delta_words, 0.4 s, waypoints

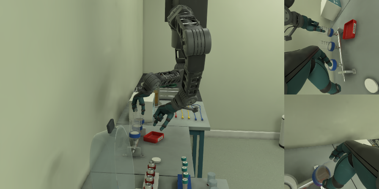R -15 554 1824, 0 100 0, -56 0 83, 59, tips 15 9 124, 24 84 125, 6 84 125, -10 40 66. L 84 544 1539, -52 82 -24, 41 -1 -91, 38, tips 15 -11 125, 15 -83 126, 6 -44 74, -10 -40 66. Base. Camera 718, 0 24 97, 100 -1 0

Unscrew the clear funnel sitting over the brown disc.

R right 0 tipaway 0 close 14t500509500i500491500m500491500r500500500 L right 0 open 1t500500500i500500500m500500500r500500500 B500500500
